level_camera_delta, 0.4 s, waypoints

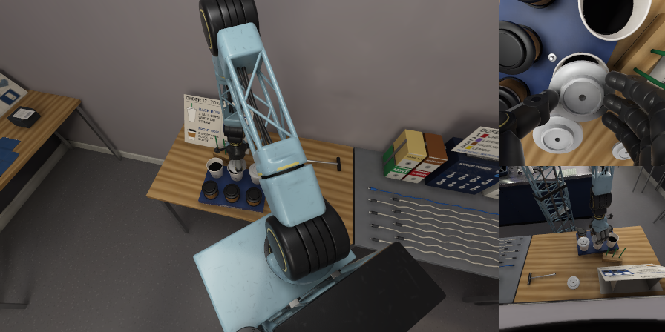R -62 1000 657, -1 100 4, -17 -4 99, 56, tips 0 -42 175, 30 37 177, 0 38 177, -30 40 178. Base. Camera 1176, 0 84 54, 100 0 0

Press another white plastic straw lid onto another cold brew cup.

R489520498501500500486t500504499i500500500m500499500r500497500 B501500500
